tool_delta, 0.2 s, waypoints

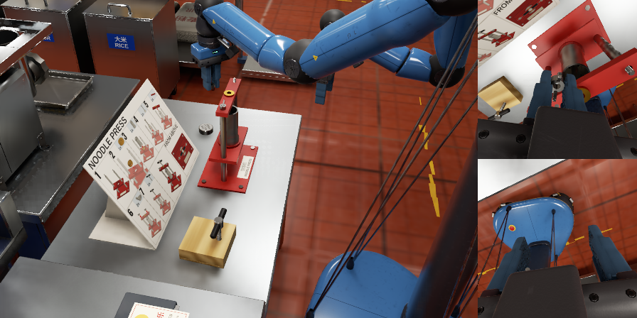R 265 753 1242, 0 100 0, 40 0 92, 74. L -73 675 1161, -1 100 0, 84 1 54, 17. Base. Camera 1698, 0 63 77, 100 -1 0

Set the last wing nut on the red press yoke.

R500500500 L516552490499500514483 B500500500
